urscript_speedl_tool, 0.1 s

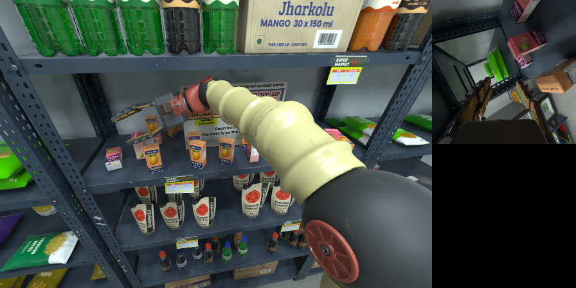R -265 243 469, -92 38 -4, 37 88 -30, 63. Base. Head -10 32. Camera 401, 0 53 85, 100 0 0

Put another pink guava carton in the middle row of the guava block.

speedl(in_tool([0.053, -0.001, -0.026, 0.01, -0.05, 0.66]), a=5)
rq_move(133)
set_base([0.000, 0.000, 0.00])
set_head([0.00, 0.00])
